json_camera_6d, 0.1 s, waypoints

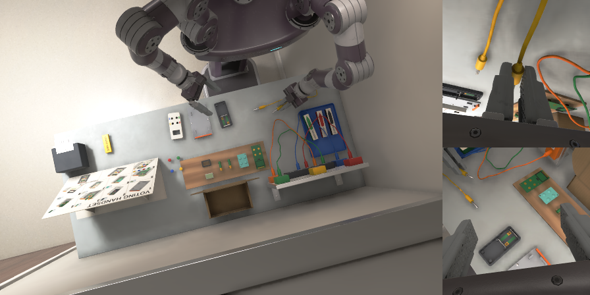R -33 -175 1127, 67 43 60, -30 90 -31, 94. L 275 -188 1360, -45 38 81, 55 83 -8, 12. Base. Camera 1396, 1 -9 -100
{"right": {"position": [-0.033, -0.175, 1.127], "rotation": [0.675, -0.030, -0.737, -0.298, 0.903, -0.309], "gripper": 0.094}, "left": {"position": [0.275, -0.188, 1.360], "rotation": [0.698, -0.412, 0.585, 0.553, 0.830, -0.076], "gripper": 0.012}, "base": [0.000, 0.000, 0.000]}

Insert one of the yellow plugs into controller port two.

{"right": {"position": [-0.034, -0.176, 1.127], "rotation": [0.675, -0.030, -0.738, -0.299, 0.903, -0.310], "gripper": 0.094}, "left": {"position": [0.265, -0.161, 1.317], "rotation": [0.583, -0.544, 0.604, 0.713, 0.699, -0.060], "gripper": 0.000}, "base": [0.000, 0.000, 0.000]}
